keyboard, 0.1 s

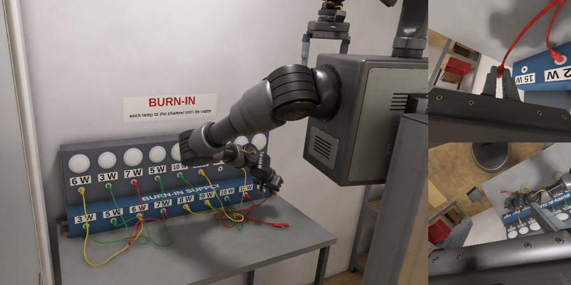R 330 78 1016, 0 100 0, -97 0 -23, 110. L 272 612 1231, 39 75 53, -80 0 59, 12. Base. Camera 712, 2 32 95, 100 -5 0

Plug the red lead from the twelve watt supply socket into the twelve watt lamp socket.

L> a1 r7 w12 q7 x11
